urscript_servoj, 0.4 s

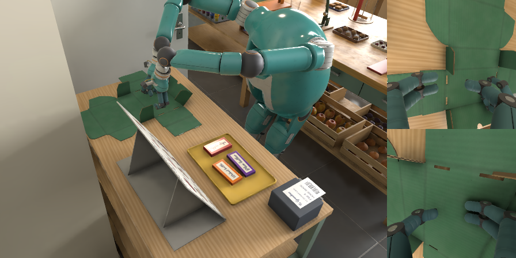R joints 111 63 -109 96 -90 45 39, 588 -204 13, 34 11 -93, -88 -31 -35, 44, tips 0 -31 130, 12 30 131, -12 30 131. L joints 111 26 -84 48 -74 70 -41, 642 -33 97, 16 -27 -95, 7 -96 28, 44, tips 0 31 130, 12 -30 131, -12 -30 131. Torso joints 455. Base. Camera 1040 992 888, -38 -66 -65, -87 48 2
servoj([1.9404, 1.0948, -1.9076, 1.6674, -1.5772, 0.7900, 0.6733]) # right
rq_move(166) # right
set_thumb([0.000, -0.031, 0.130]) # right
set_index([0.012, 0.030, 0.131]) # right
set_middle([-0.012, 0.030, 0.131]) # right
servoj([1.9303, 0.4472, -1.4620, 0.8314, -1.2856, 1.2277, -0.7116]) # left
rq_move(167) # left
set_thumb([0.000, 0.031, 0.130]) # left
set_index([0.012, -0.030, 0.131]) # left
set_middle([-0.012, -0.030, 0.131]) # left
set_torso([0.455])
set_base([0.000, 0.000, 0.0000])

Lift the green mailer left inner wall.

servoj([1.9330, 1.0934, -1.9191, 1.6798, -1.6183, 0.7662, 0.7096]) # right
rq_move(149) # right
set_thumb([0.000, -0.030, 0.129]) # right
set_index([0.012, 0.033, 0.133]) # right
set_middle([-0.012, 0.044, 0.136]) # right
servoj([1.9142, 0.6806, -1.4980, 1.1512, -1.2076, 1.3112, -0.7420]) # left
set_middle([-0.012, -0.030, 0.132]) # left
set_torso([0.453])
set_base([0.000, 0.000, 0.0001])
